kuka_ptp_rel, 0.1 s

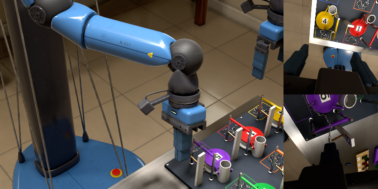R joints -24 26 63 -14 -81 -57, 593 -44 78, 22 -17 -96, 96 -12 24, 0. L joints 5 26 81 0 -107 -5, 583 264 174, 0 0 -100, 0 -100 0, 94. Torso joints 815. Base. Camera 1048 -561 784, -59 52 -62, 65 76 0

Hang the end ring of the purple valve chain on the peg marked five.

R: PTP_REL {A1 0.18, A2 0.58, A3 -1.06, A4 0.00, A5 0.51, A6 -0.06}
R: GRIP(0.0)
